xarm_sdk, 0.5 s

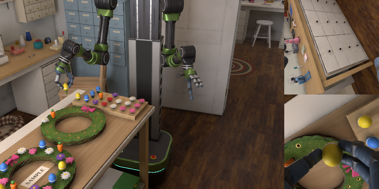R 560 -315 1036, -1 0 -100, -84 54 1, 22, tips 0 -20 145, 12 18 147, -12 19 146. L 459 438 1048, 71 41 -56, -49 -28 -83, 126, tips 0 75 145, 12 -74 147, -12 -74 147. Base. Camera 1920 541 1795, -85 -24 -47, -27 96 0
right.set_servo_cartesian([560.2, -315.0, 1035.9, 179.6, -0.2, -122.9])
right.set_gripper_position(148)
right.move_thumb(0.0, -20.4, 144.8)
right.move_index(11.5, 18.1, 146.6)
right.move_middle(-11.5, 19.3, 146.3)
left.set_servo_cartesian([458.7, 438.1, 1047.7, -124.3, 0.0, -59.9])
left.set_gripper_position(850)
left.move_thumb(0.0, 75.2, 145.4)
left.move_index(11.5, -74.1, 146.5)
left.move_middle(-11.5, -74.1, 146.5)
base.move(0.0, 0.0, 0.0)

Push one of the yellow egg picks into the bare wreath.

right.set_servo_cartesian([669.3, -342.1, 1029.3, 180.0, -0.1, -122.9])
right.set_gripper_position(46)
right.move_thumb(0.0, -8.9, 140.8)
right.move_index(11.5, 7.7, 143.3)
right.move_middle(-11.5, 9.8, 143.8)
left.set_servo_cartesian([458.8, 438.2, 1047.6, -124.3, -0.1, -59.9])
